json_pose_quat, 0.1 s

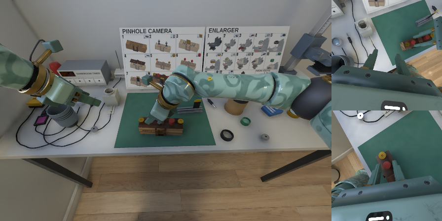R 503 71 87, 14 49 -86, 97 -26 0, 32. L 487 249 193, 46 -28 -84, -53 -85 0, 49. Base. Head 2 49. Camera 205 3 472, 65 2 -76, 4 -100 0
{"right": {"position": [0.503, 0.071, 0.087], "rotation": [0.159, -0.766, -0.587, -0.211], "gripper": 0.032}, "left": {"position": [0.487, 0.249, 0.193], "rotation": [0.076, 0.922, -0.266, 0.272], "gripper": 0.049}, "base": [0.000, 0.000, 0.000], "head": [0.036, 0.856]}

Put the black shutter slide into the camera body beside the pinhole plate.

{"right": {"position": [0.510, 0.052, 0.109], "rotation": [0.152, -0.788, -0.557, -0.215], "gripper": 0.038}}
